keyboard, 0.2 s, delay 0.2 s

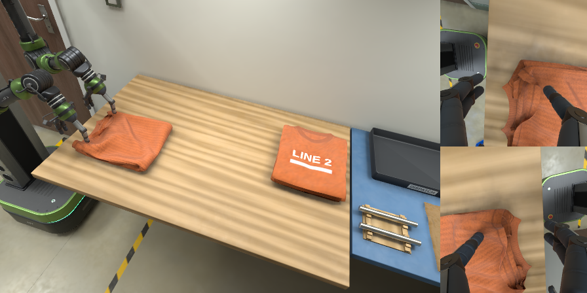R -542 776 781, -2 100 1, -92 -2 40, 101, tips 0 -60 145, 12 58 147, -12 59 147. L -488 780 960, -1 100 0, 96 1 -26, 100, tips 0 59 146, 12 -58 147, -12 -58 147. Base. Camera 843, 4 72 69, 100 -6 0

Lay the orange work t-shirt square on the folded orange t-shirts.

R> f11 L> f10
